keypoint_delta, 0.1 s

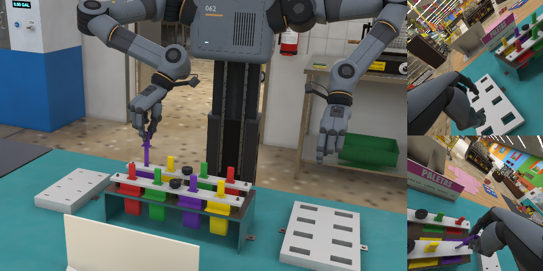R -139 404 1065, -2 100 -1, -75 -2 -66, 0, tips 16 37 123, 24 55 124, 6 45 63, -14 43 57. L 339 425 1024, 0 100 -1, 32 1 95, 26, tips 17 -17 123, 26 -76 125, 6 -43 74, -13 -40 67. Base. Camera 622, 1 35 94, 100 -4 0

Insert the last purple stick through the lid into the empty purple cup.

R500505500t503510497i499491496m500500500r500500500 L500500500501500504498500496t500500500i499500500m500500499r500500500 B500500500
